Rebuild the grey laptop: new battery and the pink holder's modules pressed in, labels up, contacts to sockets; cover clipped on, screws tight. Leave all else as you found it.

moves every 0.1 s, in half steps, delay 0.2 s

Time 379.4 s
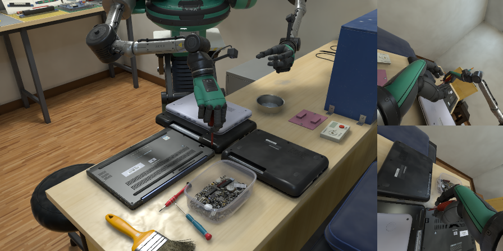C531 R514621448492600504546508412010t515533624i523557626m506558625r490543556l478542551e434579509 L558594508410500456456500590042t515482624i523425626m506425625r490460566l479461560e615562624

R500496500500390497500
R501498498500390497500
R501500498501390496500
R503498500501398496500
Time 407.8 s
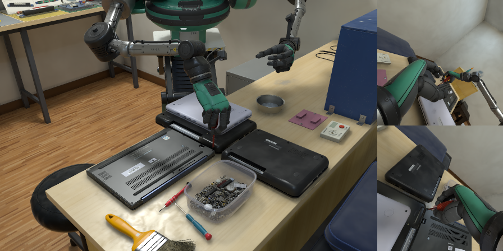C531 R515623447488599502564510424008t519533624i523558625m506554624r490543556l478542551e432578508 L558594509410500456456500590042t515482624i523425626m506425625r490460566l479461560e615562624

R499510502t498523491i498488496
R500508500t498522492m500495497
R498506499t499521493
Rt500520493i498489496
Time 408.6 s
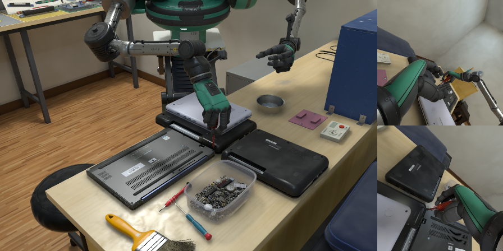C531 R515623447488599503564510424009t516533624i524558625m506556624r490543556l478542551e432578508 L558594509410500456456500590042t515482624i523425626m506425625r490460566l479461560e615562624

R500494500t500518494m500494498
R499484502500494500500i498491497m500495498
R500484500500456500500t500517495
R499494502500416500500
R499498502498396499500t501516494
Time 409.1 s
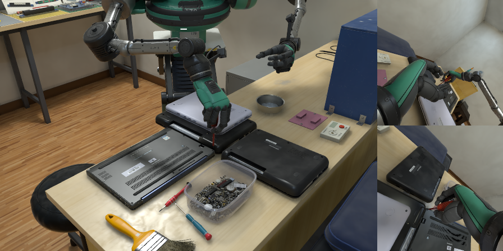C531 R515621447488599502568510427009t515533624i524558625m506556625r490543556l478542551e432578508 L558594508410500456456500590042t515482624i523425626m506425625r490460566l479461560e615562624

R500498500500392497500
R501500498500390497500
R501500498500398497500
R502498501500434497500
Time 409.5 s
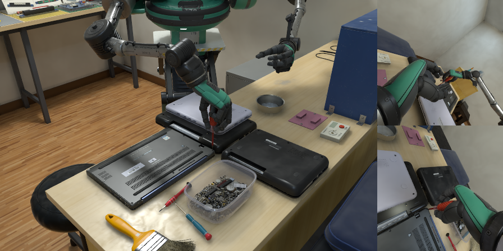C531 R515621447489599494599510492009t515533624i524558625m506557625r490543556l478542551e434575507 L558594508410500456456500590042t515482624i523425626m506425625r490460566l479461560e615562624

hold
hold
hold
R496504502t502518494i497490496m500493497
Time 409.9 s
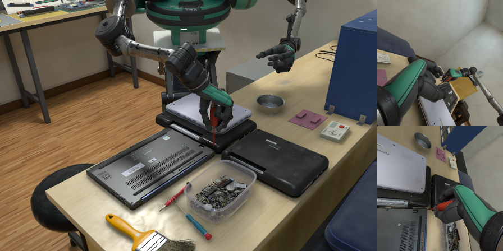C531 R515621447494599490595508531009t515533624i524558625m506557625r490543556l478542551e443572505 L558594508410500456456500590042t515482624i523425626m506425625r490460566l479461560e615562624

R495508503t502519493i497489496m500492496
Rt502520493
R497502500
R497504500
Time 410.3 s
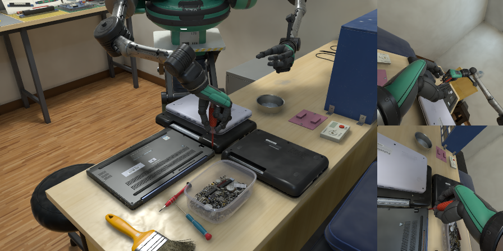C531 R514622448494599490595509530009t515533624i524558625m506556625r490543556l478542551e442573505 L558595508410500456456500590042t515482624i523425626m506425625r490460566l479461560e615562624

R500506500
Rt501514496i498492497m500495498
hold
hold
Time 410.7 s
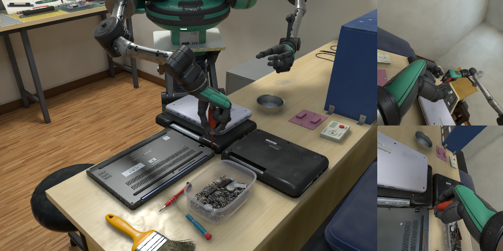C531 R514623448494599490595509530009t515533624i524558625m506556625r490543556l478542551e442573505 L558594508410500456456500590042t515482624i523425626m506425625r490460566l479461560e615562624

hold
R502502501
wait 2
Rt502517494i498491497m499494497
Rt502519493i498490496
Rt503521492i498489496m500493496
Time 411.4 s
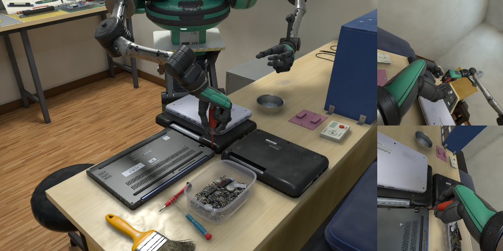C531 R514623448494599490595509530010t515533624i524558625m506556625r490543556l478542551e442573505 L558594509410500456456500590042t515482624i523425626m506425625r490460566l479461560e615562624

R500498500
hold
Rt502519493
R502498501
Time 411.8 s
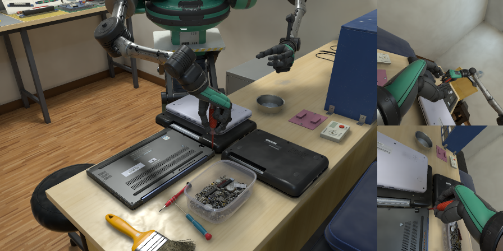C531 R514623448494599490595509530009t516534624i524558625m506556625r490543556l478542551e442573505 L558595508410500456456500590042t515482624i523425626m506425625r490460566l479461560e615562624

hold
R502500501
R500502500
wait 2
R498500499
hold
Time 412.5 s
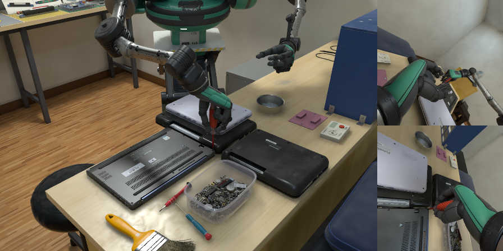C531 R515623448494599490595509530009t516533624i524558625m506556625r490543556l478542551e442574505 L558594509410500456456500590042t515482624i523425626m506425625r490460566l479461560e615562624

R498500499
hold
hold
R498500499
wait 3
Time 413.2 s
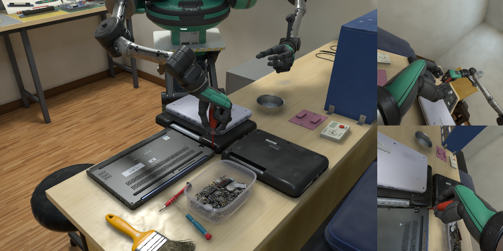C531 R514623448494599490595508530009t516534624i524558625m506557625r490543556l478542551e442573505 L558594508410500456456500590042t515482624i523425626m506425625r490460566l479461560e615562624

R500502500
R500506500
R500508500
R498510499
R498512499
R498514499
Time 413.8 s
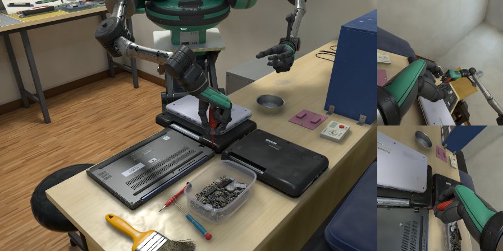C531 R514623448494599490595508530009t516533624i524558625m506556624r490543556l478542551e442573505 L558594509410500456456500590042t515482624i523425626m506425625r490460566l479461560e615562624

hold
R498514499
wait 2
R497514500502512501500
R499514502502522501500
R497514503500528500500
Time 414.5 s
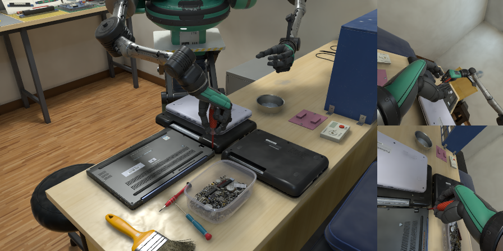C531 R514623448494599490595508529009t516533624i524558625m506556624r490543556l478542551e443573505 L558594509410500456456500590042t515482624i523425626m506425625r490460566l479461560e615562624

R497514503500528500500e471508507
R497514503502518501500e482504503
hold
hold
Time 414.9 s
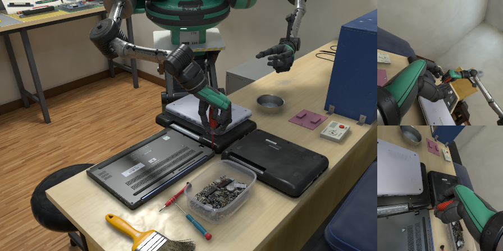C531 R514623448493599491599508511009t516533624i524558625m506556624r490543556l478542551e438575506 L558594509410500456456500590042t515482624i523425626m506425625r490460566l479461560e615562624

hold
R496514502502512501500
R496514502502524501500
R496514502502528501500
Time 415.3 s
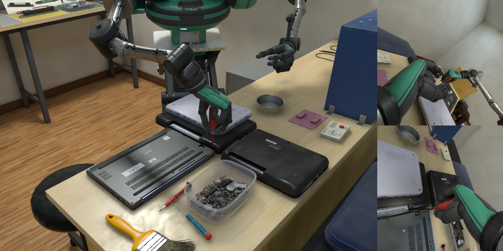C531 R515623448492599491599508509009t516533624i524558625m506556624r490543556l478542551e437575506 L558594509410500456456500590042t515482624i523425626m506425625r490460566l479461560e615562624

R499514502503526500500
R497514500503518500500
hold
hold
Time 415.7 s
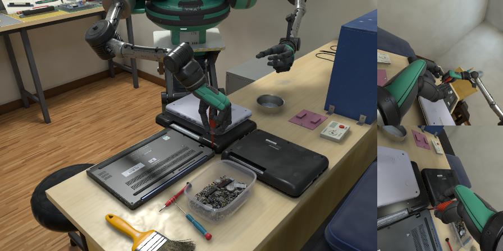C531 R514623448491599493599508491009t515533624i524557625m506556624r490543556l478542551e434576507 L558594509410500456456500590042t515482624i523425626m506425625r490460566l479461560e615562624

hold
R499516502502512501500
R499516502502524501500
R497516503502528501500
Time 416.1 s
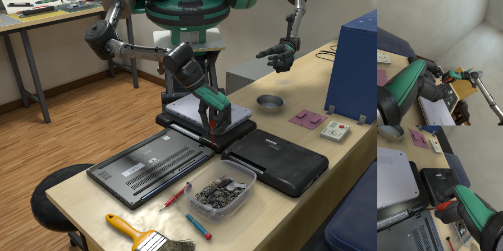C531 R514623448491599493599508489009t514533624i524557625m506556624r490543556l478542551e433576507 L558594509410500456456500590042t515482624i523425626m506425625r490460566l479461560e615562624

R497516503502528501500t505521493
R499516502502518501500
hold
hold
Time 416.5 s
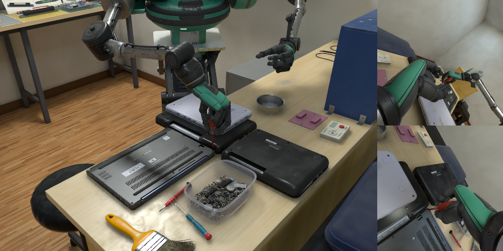C531 R515623448490599494595508470009t513533624i524557625m506557624r490543556l478542551e431577508 L558594509410500456456500590042t515482624i523425626m506425625r490460566l479461560e615562624

hold
R497516500502516501500t507521493m499492497
R497516500502530501500
R499516502502536501500
R497516500502534501500
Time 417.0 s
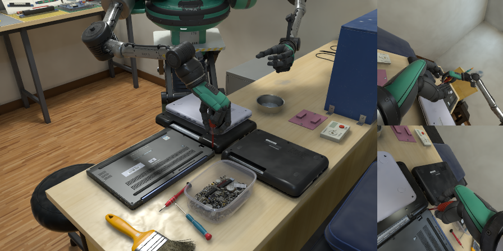C531 R515623448490599495593508465009t513533624i524557625m506557624r490543556l478542551e431577508 L558594509410500456456500590042t515482624i523425626m506425625r490460566l479461560e615562624

R497516500502522501500
R497516500502510501500t509521493
hold
hold
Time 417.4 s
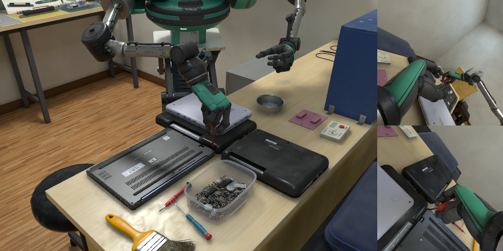C531 R515623448489599497585508447009t513533624i524556625m505557625r490543556l478542551e430578509 L558594509410500456456500590042t515482624i523425626m506425625r490460566l479461560e615562624

R497516500502516501500e499500502
R497514500502530501500
R497514500502536501500t510521493
R500514500502534501500
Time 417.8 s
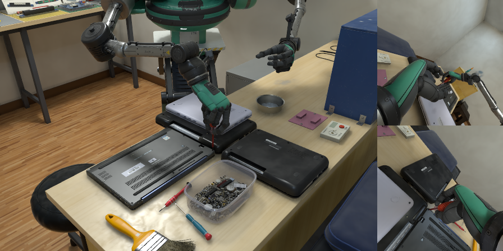C531 R515623448489599498581508442009t513533624i524556625m505557625r490543556l478542551e430578509 L558594509410500456456500590042t515482624i523425626m506425625r490460566l479461560e615562624

R500514500502524501500
Rt511521492
hold
R497514500
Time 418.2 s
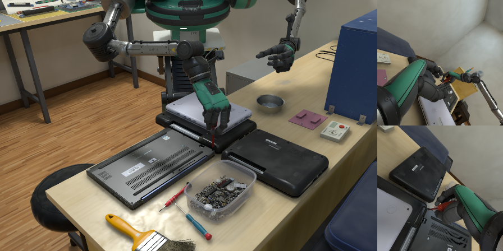C531 R515623448488599500567508426009t512533624i524556625m505557625r490543556l478542551e431579509 L558594509410500456456500590042t515482624i523425626m506425625r490460566l479461560e615562624

R497514500502498501500
R497514500502486501500
R496512502503474500500t512521492
R494510501503466500500
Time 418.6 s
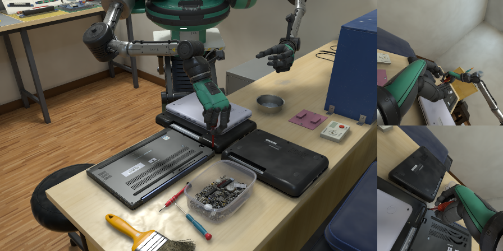C531 R515623448488599500568508427008t513533624i524556625m505557625r490543556l478542551e431578509 L558594509410500456456500590042t515482624i523425626m506425625r490460566l479461560e615562624

R496508499500468500500
R497508500500480500500
hold
hold
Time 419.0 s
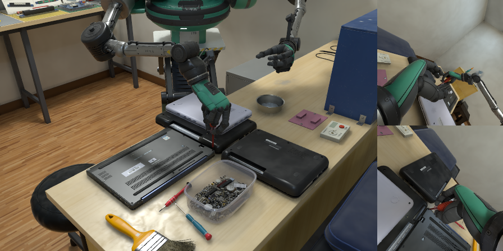C531 R515623448488599498583508444009t514533624i524557625m505556625r490543556l478542551e430578509 L558594509410500456456500590042t515482624i523425626m506425625r490460566l479461560e615562624

R498506499502498501500
R497504500502494501500t510519493m500494497
R497500500502492501500
R497498500501492498500t507518494
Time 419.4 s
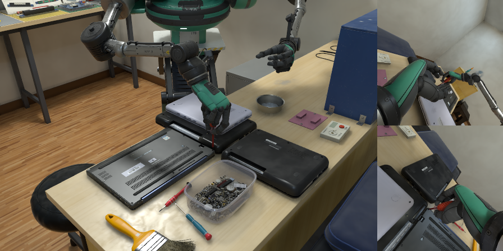C531 R514623448488599498584509447009t516533624i524558625m505556625r490543556l478542551e430578509 L558594509410500456456500590042t515482624i523425626m506425625r490460566l479461560e615562624

R500496500500492500500t504517494m500497499
R500494500500494500500t499512497i498491497m501502501
R500494500500496500500
hold
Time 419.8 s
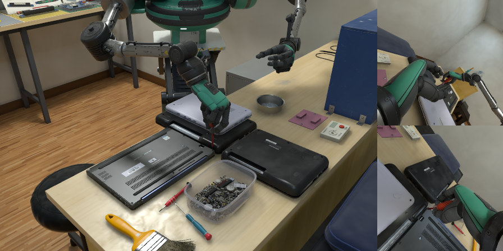C531 R514623448488599497587509452008t521533624i524559625m505553624r490543556l478542551e430577508 L558594508410500456456500590042t515482624i523425626m506425625r490460566l479461560e615562624

Rt500512496m500499500
hold
R500498500
R500492500t499511497i498491497
R500486500500492500500
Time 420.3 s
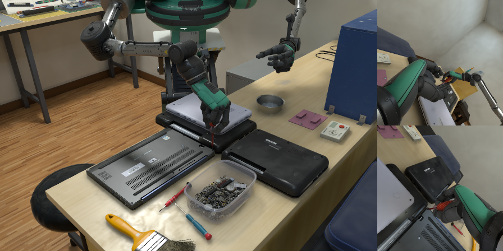C531 R514622448488599497588509453009t519533624i524559626m506555625r490543556l478542551e430577508 L558594508410500456456500590042t515482624i523425626m506425625r490460566l479461560e615562624

R501490498500456500500
R503496497500414500500
R502500494500394497500t499513496
R502500494500398497500t499514495i498490496m500498499
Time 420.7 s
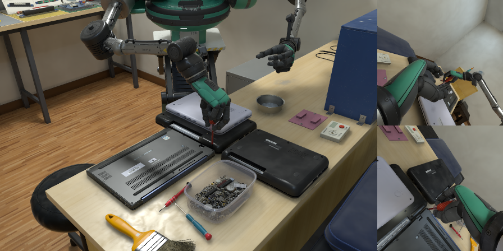C531 R514620448489599496593509464010t518533625i524559626m506555625r490543556l478542551e431576508 L558594509410500456456500590042t515482624i523425626m506425625r490460566l479461560e615562624

R501500498500434497500t499516494
R503498500498474499500m500497498
hold
R499500502500500500500t499516495
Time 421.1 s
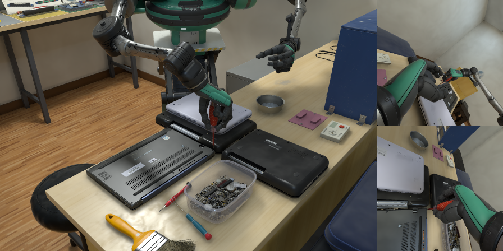C531 R515621447495599490596507528009t517533624i524559625m506556625r490543556l478542551e442572505 L558595508410500456456500590042t515482624i523425626m506425625r490460566l479461560e615562624

R499498502
R500488500
R497478500499504502500
R486480511499522502500e458498502
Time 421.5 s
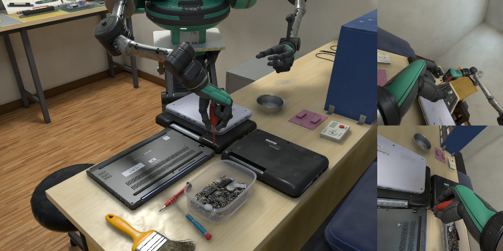C531 R515620447496599490595507531009t516533624i524559625m506556624r490543556l478542551e442572505 L558594508410500456456500590042t515482624i523425626m506425625r490460566l479461560e615562624

R470488527502542501500e420512513
R450496547502550501500
R437500562500552500500
R431504570500554500500
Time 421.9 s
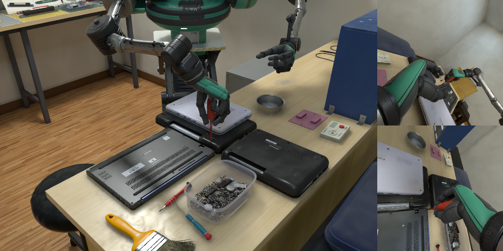C531 R512617450493599491598508515009t516533624i524559625m506556624r490543556l478542551e433572506 L558595508410500456456500590042t515482624i523425626m506425625r490460566l479461560e615562624

R433508570503554500500
R448510555503552500500
R463510537502548501500
R482508519502530501500
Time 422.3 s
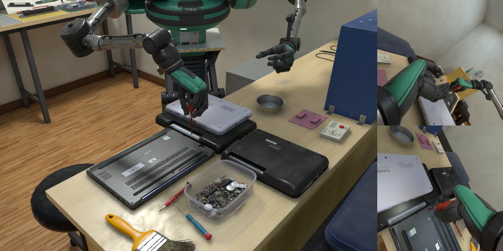C531 R498618463490599494597508477009t516533624i524559625m506556624r490543556l478542551e410576516 L558594509410500456456500590042t515482624i523425626m506425625r490460566l479461560e615562624

R494502508500512500500
hold
hold
hold
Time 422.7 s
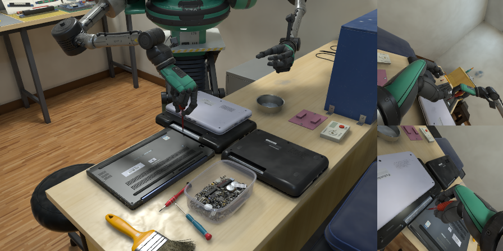C531 R493619468489599496589508455009t516533624i524559625m506556624r490543556l478542551e403577521 L558595508410500456456500590042t515482624i523425626m506425625r490460566l479461560e615562624

R500500500502500501500e496472489
Re489446481
Re488436483
R500500500e491440485
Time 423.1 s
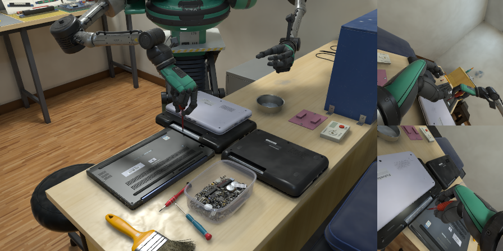C531 R493619469488599497589509455009t516533624i524559625m506556624r490543556l478542551e403575520 L558594508410500456456500590042t515482624i523425626m506425625r490460566l479461560e615562624

Re494440485
Re494440488
Re499438489
R502498501e504438488
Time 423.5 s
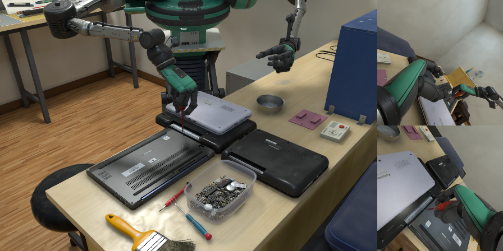C531 R493619468488599497589509455009t516533624i524559625m506556624r490543556l478542551e401562516 L558595509410500456456500590042t515482624i523425626m506425625r490460566l479461560e615562624

Re509440489
Rt499516495m500496499e513440490
R500498500e513434493
Re519438492
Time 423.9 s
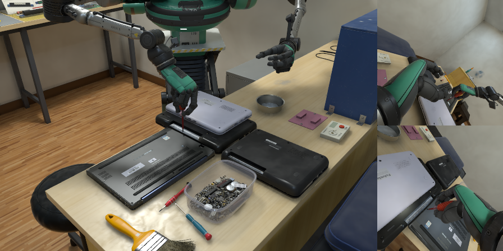C531 R493619468488599496589509455010t516533624i524559625m506556624r490543556l478542551e402549514 L558594508410500456456500590042t515482624i523425626m506425625r490460566l479461560e615562624

Rt500513496i499492498m500497499e519442495
Rt500511496i499493498m500498499
R497500500
hold
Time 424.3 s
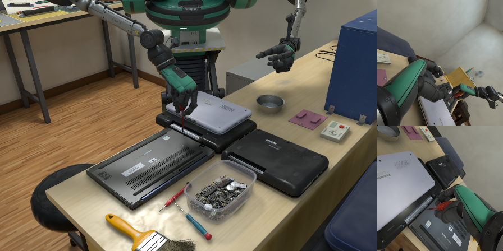C531 R493619468488599496589509455010t515533624i524558625m506557625r490543556l478542551e406536512 L558594508410500456456500590042t515482624i523425626m506425625r490460566l479461560e615562624

hold
hold
R502498501500470500500
R503498500500440500500e494536498
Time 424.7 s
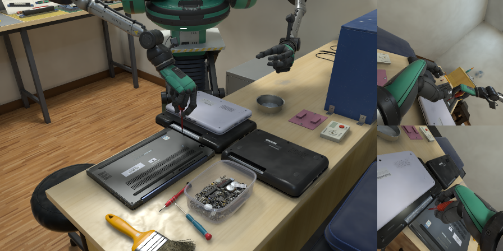C531 R493619468488599497589509455010t514533624i524558625m506557625r490543556l478542551e406535512 L558595508410500456456500590042t515482624i523425626m506425625r490460566l479461560e615562624

R501498498501424498500t502513496i498493497m500497499e491566498
R500500500501414498500t502515496i498492497m500496499
R498500499500404500500t502516495i498491497
R502502501500398500500
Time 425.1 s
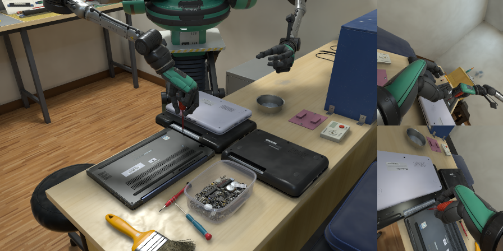C531 R493619468491599493599509496010t515533624i524558625m506557625r490543556l478542551e405542512 L558594508410500456456500590042t515482624i523425626m506425625r490460566l479461560e615562624

R502502501500396500500m500495498
R502502501500396500500e572518468
R500502500500396500500
R500500500500396500500
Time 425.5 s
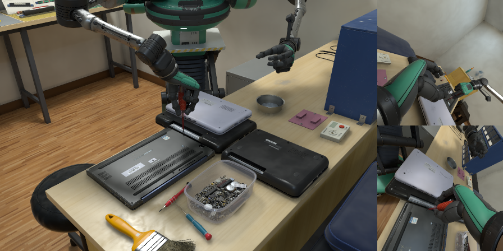C531 R493620469498599488577509563009t515533624i524558625m506557625r490543556l478542551e413552507 L558595508410500456456500590042t515482624i523425626m506425625r490460566l479461560e615562624

R500500500499396502500e582496478
R500502500499396502500e581482483
R498500499497404503500
R498498499497442503500
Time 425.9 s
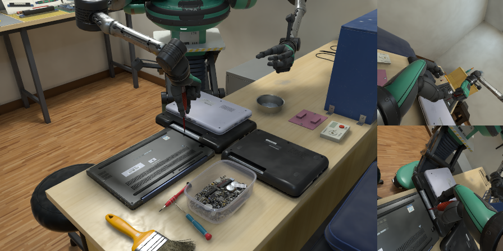C531 R494620469508599491513508599009t515533624i524558625m506557625r490543556l478542551e429553502 L558595508410500456456500590042t515482624i523425626m506425625r490460566l479461560e615562624

R497500500497478503500
R496500499
Rt503516495
hold
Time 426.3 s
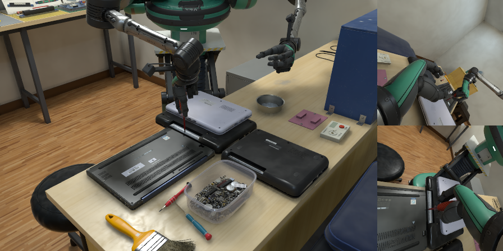C531 R494620469510599494477509597009t515533624i524558625m506557625r490543556l478542551e437551501 L558595508410500456456500590042t515482624i523425626m506425625r490460566l479461560e615562624

hold
R500504497
R498510493
R497512495
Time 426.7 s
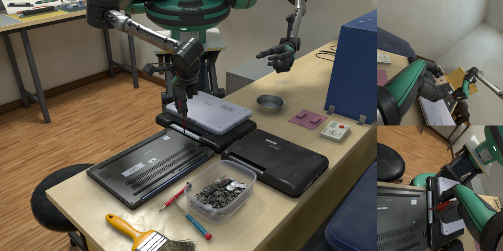C531 R494620469510599493477509597009t516533624i524558625m506556625r490543556l478542551e438551501 L558595508410500456456500590042t515482624i523425626m506425625r490460566l479461560e615562624

hold
R500502500
R500502500
R500504500
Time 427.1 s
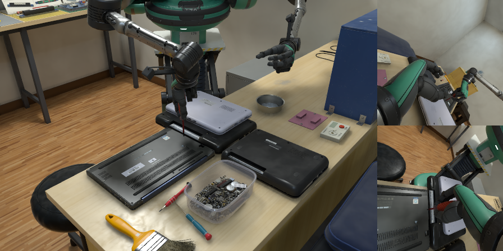C531 R493622468510599493477509597009t516533624i524558625m506556625r490543556l478542551e438552501 L558595508410500456456500590042t515482624i523425626m506425625r490460566l479461560e615562624

hold
hold
R500502500500504500500
R500502500500518500500
R500502500500534500500
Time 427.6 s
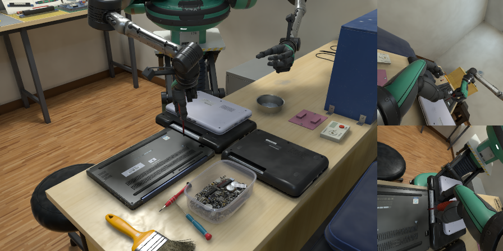C531 R493622468510599493477509597009t516533624i524558625m506556625r490543556l478542551e438553501 L558594509410500456456500590042t515482624i523425626m506425625r490460566l479461560e615562624

R500504500500550500500
R500504500500564500500
R500504500500582500500
R500504500501596498500
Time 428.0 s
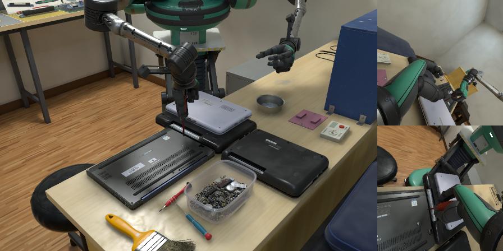C531 R493622468508599491499509600009t516533624i524558625m506556625r490543556l478542551e435554501 L558594509410500456456500590042t515482624i523425626m506425625r490460566l479461560e615562624

R500504500501602498500
R499504502500604500500
R499504502500604500500
R497504500501602498500
